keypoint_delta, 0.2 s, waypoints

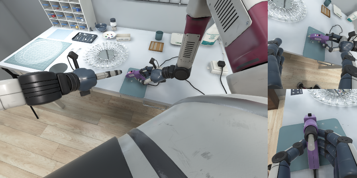R 42 485 434, -75 58 32, 38 -2 93, 17, tips 0 -18 144, 23 16 146, 0 16 146, -23 16 146. L -130 353 326, 40 58 71, 89 -42 -16, 126, tips 0 76 145, 23 -74 147, 0 -74 147, -23 -74 147. Camera 536, 0 81 59, 100 0 0

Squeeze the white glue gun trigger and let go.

R500502500504500510496500490t500499500i500499500m500499500r500499500 L501500500499500500498499501t500500500
